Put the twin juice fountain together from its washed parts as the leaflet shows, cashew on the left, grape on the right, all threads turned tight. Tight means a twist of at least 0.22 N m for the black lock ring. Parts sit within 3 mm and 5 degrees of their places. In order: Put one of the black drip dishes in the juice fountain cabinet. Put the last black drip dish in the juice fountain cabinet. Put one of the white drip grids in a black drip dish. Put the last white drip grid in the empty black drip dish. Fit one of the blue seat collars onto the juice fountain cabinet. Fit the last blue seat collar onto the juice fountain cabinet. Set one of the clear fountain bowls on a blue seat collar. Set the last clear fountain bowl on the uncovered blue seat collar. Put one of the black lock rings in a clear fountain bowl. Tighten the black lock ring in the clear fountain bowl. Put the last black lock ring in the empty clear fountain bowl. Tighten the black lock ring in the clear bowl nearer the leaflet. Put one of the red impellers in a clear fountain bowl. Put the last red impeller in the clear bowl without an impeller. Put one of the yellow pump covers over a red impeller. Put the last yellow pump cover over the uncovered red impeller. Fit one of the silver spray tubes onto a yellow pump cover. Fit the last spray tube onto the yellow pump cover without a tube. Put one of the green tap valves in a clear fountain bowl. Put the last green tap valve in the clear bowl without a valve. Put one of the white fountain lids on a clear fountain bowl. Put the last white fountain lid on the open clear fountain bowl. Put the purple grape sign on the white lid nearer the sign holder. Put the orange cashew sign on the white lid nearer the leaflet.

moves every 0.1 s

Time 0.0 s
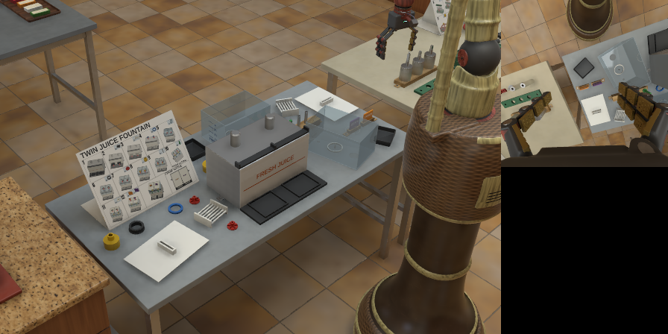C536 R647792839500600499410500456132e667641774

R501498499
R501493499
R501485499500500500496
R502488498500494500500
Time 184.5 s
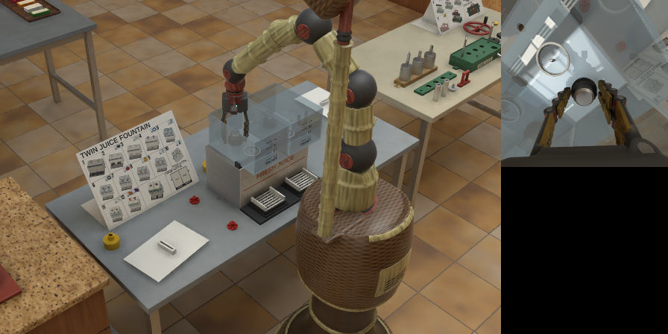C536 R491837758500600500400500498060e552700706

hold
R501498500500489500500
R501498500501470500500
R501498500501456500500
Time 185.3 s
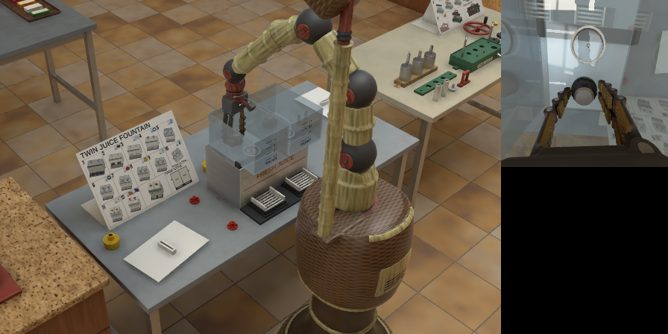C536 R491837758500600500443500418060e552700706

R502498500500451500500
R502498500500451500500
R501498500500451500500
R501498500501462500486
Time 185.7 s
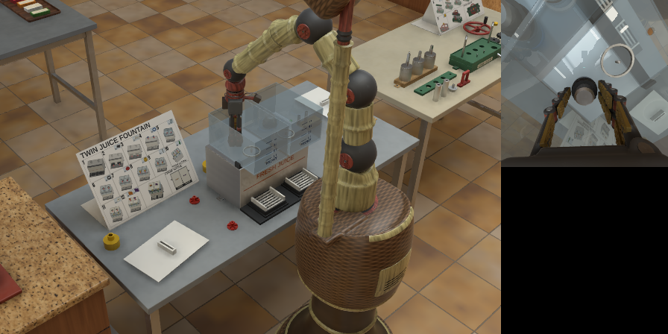C536 R491836758500600500512500401060e552700706

R501499500501481500500
hold
hold
hold
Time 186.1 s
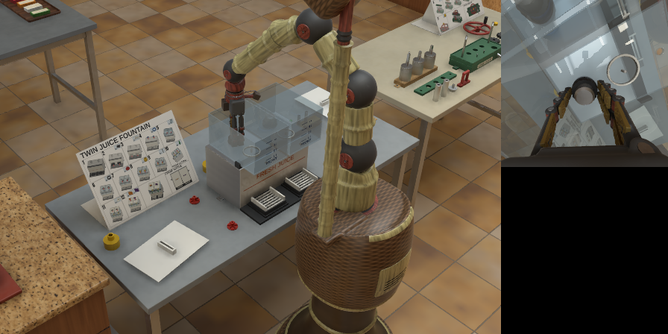C536 R491837758500600500529500404055e552700706

hold
hold
hold
R502499500500511500490
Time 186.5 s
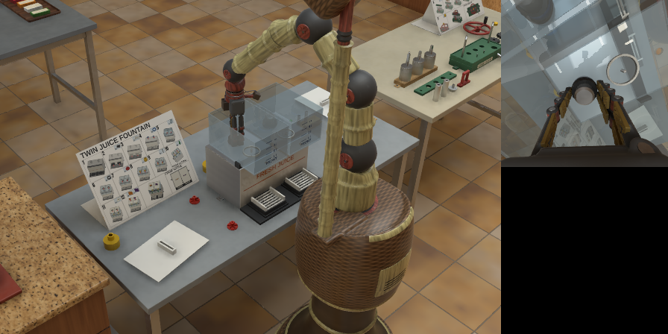C536 R491837758500600500529500404053e552700706

R502499500500531501500
R502499500500544501500
R502499500500548500500
R502499500500549500500
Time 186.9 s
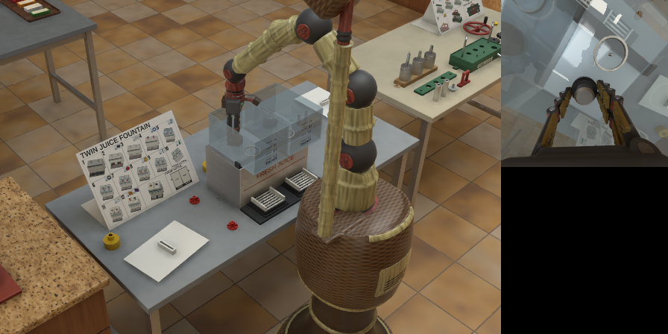C536 R491837758500600500473500404053e552700706

R502499500500549500500
R502499500500549500500
R501499499500549500500
R501499499500549500500
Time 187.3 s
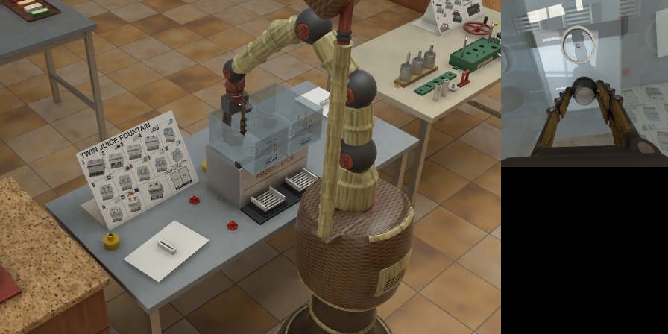C536 R491837758501600500415500447053e552700706

R501499499500549501500
R501499499500538501510
R501499499500519501507
hold
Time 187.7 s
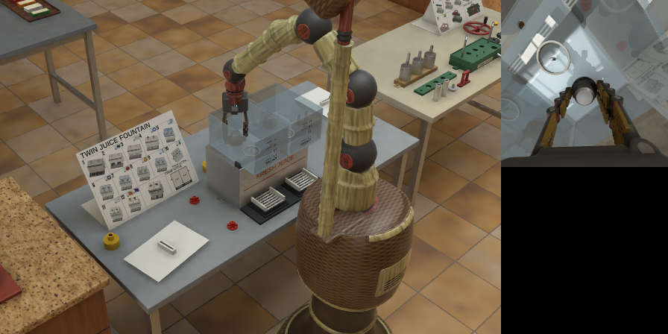C536 R491837758501600500400501498053e552700706

hold
hold
hold
hold
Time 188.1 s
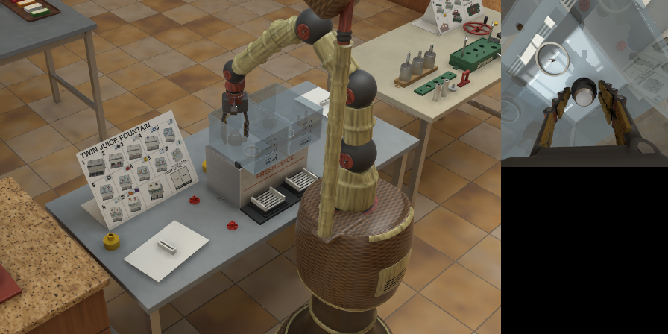C536 R490837758500600500400500498060e552700706

hold
R502498500500489500500
R501498500500470500500
R501498500500456500500
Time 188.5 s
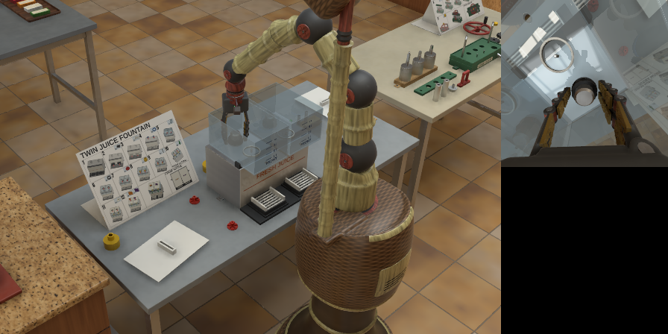C536 R491837758500600500403500477060e552700706

R501499500500451500500
R501499500500451500500
R501498500500451500500
R502498500501451500500
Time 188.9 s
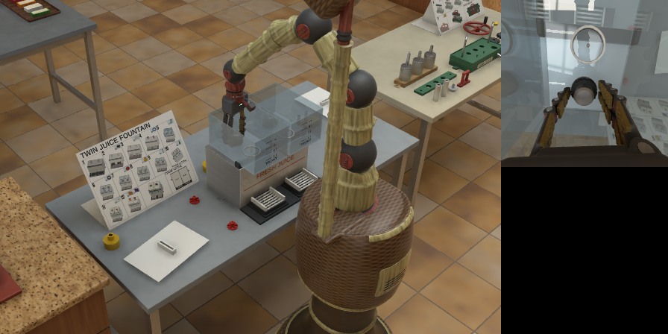C536 R490837758500600500443500418060e552700706

R502498500501451500500
R502499500500451500500
R501498500500451500500
R501499500500462500485
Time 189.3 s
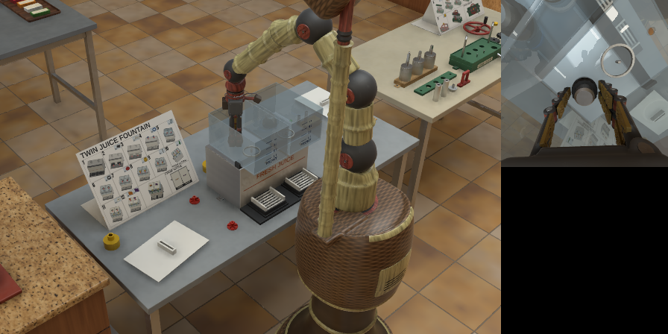C536 R491837758500600500512500401060e552700706

R501498500500481500500
hold
hold
hold
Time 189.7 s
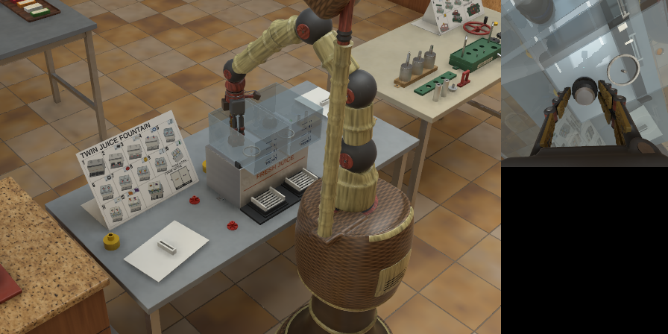C536 R491837758500600500529500404057e552700706

hold
hold
hold
R501499500501512500500
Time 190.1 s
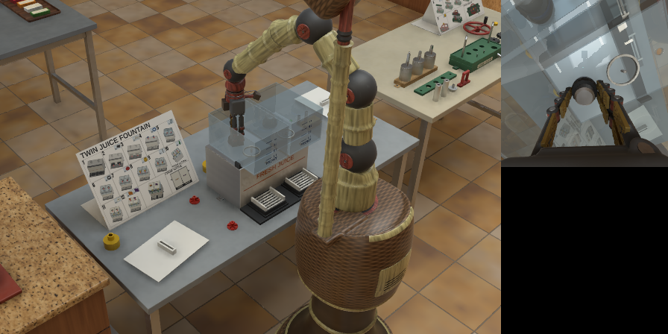C536 R491837758500600500529500404053e552700706

R501499500500532500490
R501499500500546500500
R501499500500551500500
R501499500500552500500
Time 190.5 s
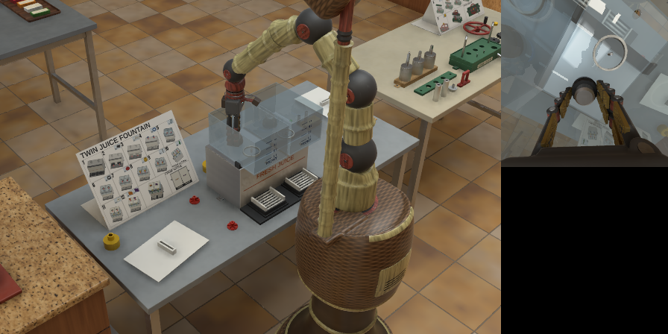C536 R491837758500600500470500405053e552700706

R501499500500551500500
R501499499500551501500
R501499499500551501500
R501499499500540500500
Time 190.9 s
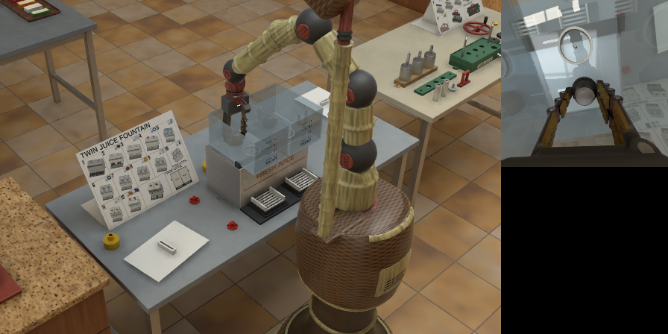C536 R491837758500600500412500452053e552700706

R501499499500520500500
hold
hold
R501499499500506500500
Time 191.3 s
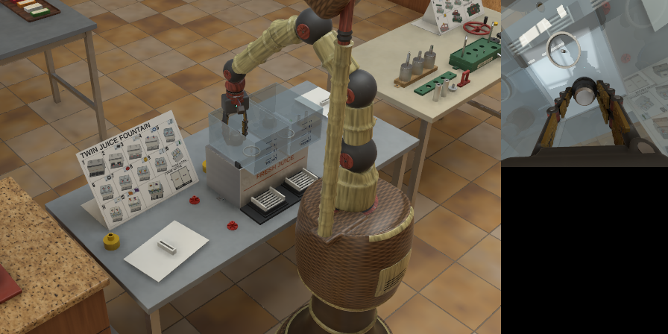C536 R491837758501600500405500469053e552700706

R501499499500510500500
R501499499500508500500
hold
hold
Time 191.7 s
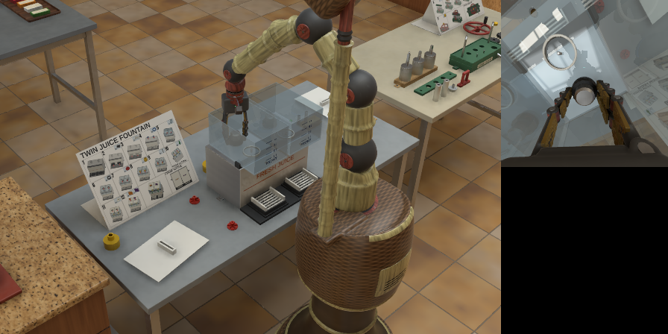C536 R491837758501600500403500478053e552700706

R501498500500500500500
hold
hold
hold
R501498500500500500510
R501498500500500500508
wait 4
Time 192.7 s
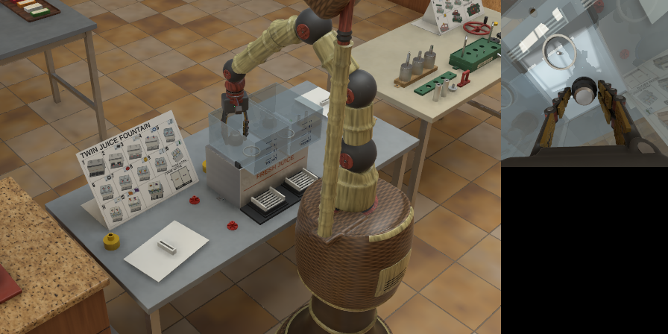C536 R491837758501600500403501478061e552700706

hold
hold
hold
R502489499
R501477499500501501500
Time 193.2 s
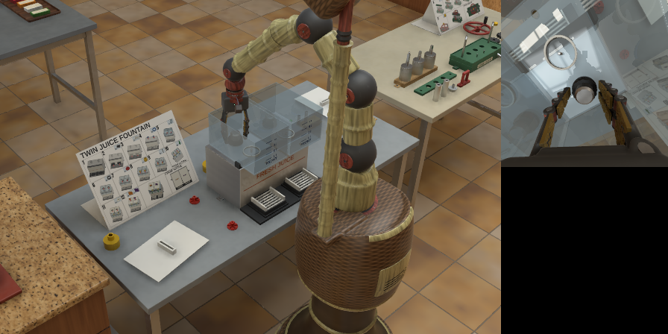C536 R491834758501600500402501478061e552699705

R501460499
R502447500
R502439500
R500437499
